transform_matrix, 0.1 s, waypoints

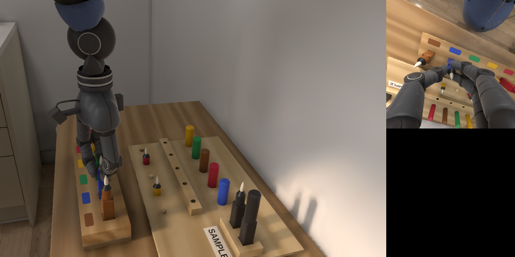R 612 -80 112, 0 0 -100, -54 84 0, 3, tips 0 -16 177, 15 9 176, -15 9 176. Camera 718 -651 517, 11 87 -47, 99 -9 6
matrix: -0.843 -0.538 0.000 0.612 -0.538 0.843 0.002 -0.080 -0.001 0.002 -1.000 0.112; gripper: 0.003; thumb: 0.000 -0.016 0.177; index: 0.015 0.009 0.176; middle: -0.015 0.009 0.176

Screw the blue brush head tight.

matrix: -0.948 -0.318 -0.001 0.611 -0.318 0.948 0.003 -0.080 0.000 0.003 -1.000 0.112; gripper: 0.000; thumb: 0.000 0.002 0.170; index: 0.015 -0.003 0.171; middle: -0.015 -0.005 0.169
